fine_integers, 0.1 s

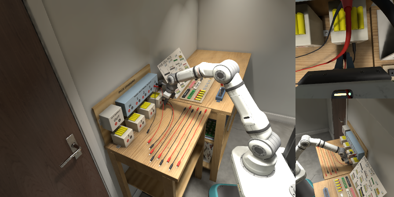R 572 -408 45, 31 -13 -94, -38 -92 0, 10. Base. Camera 454 681 821, 18 -81 -55, -98 -14 -12
57188,-40775,4533,29696,-5865,5206,957,0,0,0

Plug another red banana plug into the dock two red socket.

57900,-41094,4510,29697,-5865,5201,0,12,0,-1
